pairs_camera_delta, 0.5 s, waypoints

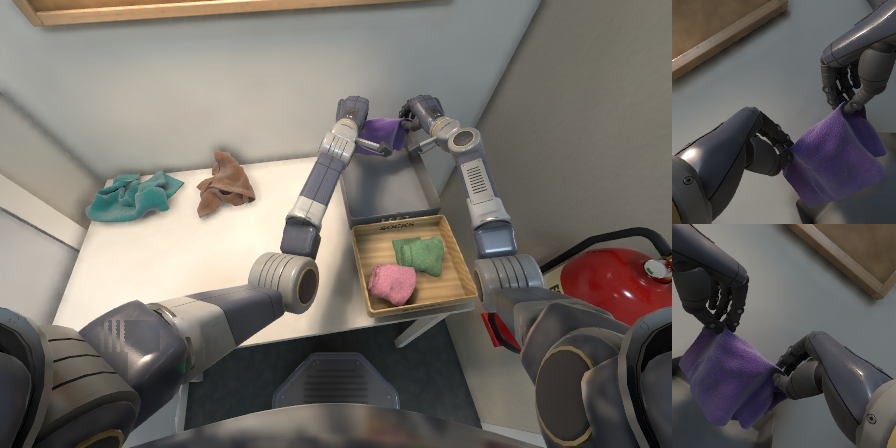R 197 -299 776, -23 -14 96, -25 -95 -20, 3, tips 19 38 124, 22 57 127, 4 54 126, -12 48 122, -28 49 109. L 72 -295 770, 17 -16 97, -19 96 19, 2, tips 14 -37 124, 22 -53 126, 4 -54 126, -13 -47 122, -28 -49 110. Base. Head 0 58. Camera 1507, 0 -53 -85

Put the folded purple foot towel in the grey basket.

R: position x=+4 y=+10 z=+67 rotation rx=+1.3 ry=-0.5 rz=-0.6 grip=-3 thumb thumb_x=-2 thumb_y=+16 thumb_z=-6 index index_x=-1 index_y=-13 index_z=-5 middle middle_x=+0 middle_y=-6 middle_z=-3 ring ring_x=+0 ring_y=+0 ring_z=+0 | L: position x=+3 y=+10 z=+66 rotation rx=+1.3 ry=-0.1 rz=-1.2 grip=-1 thumb thumb_x=+3 thumb_y=-17 thumb_z=-6 index index_x=-2 index_y=+13 index_z=-5 middle middle_x=+1 middle_y=+7 middle_z=-4 ring ring_x=+0 ring_y=-1 ring_z=+0 | base forward=+0 left=+0 turn_left=+0.0
